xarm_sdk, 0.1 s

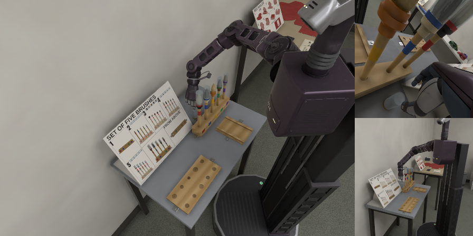R 355 -363 109, 0 1 -100, 17 99 0, 22, tips 13 15 104, 13 63 105, 5 36 62, -8 33 55, -17 33 50. Base. Camera 389 496 1058, 5 -63 -77, -100 0 -7
arm.set_servo_cartesian([355.0, -363.2, 109.1, 179.7, -0.2, 170.4])
arm.set_gripper_position(230)
arm.move_thumb(12.8, 15.3, 104.3)
arm.move_index(12.8, 63.3, 105.4)
arm.move_middle(5.1, 36.1, 61.8)
arm.move_ring(-7.8, 33.3, 55.0)
arm.move_little(-17.4, 33.1, 50.0)
base.move(0.0, 0.0, 0.0)

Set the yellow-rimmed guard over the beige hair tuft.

arm.set_servo_cartesian([353.2, -367.3, 93.7, 180.0, 0.1, 171.8])
arm.set_gripper_position(234)
arm.move_thumb(12.8, 15.0, 104.4)
arm.move_index(12.8, 63.4, 105.4)
arm.move_middle(5.1, 36.2, 61.1)
arm.move_little(-18.0, 33.1, 49.4)
base.move(-0.3, 0.0, 0.0)
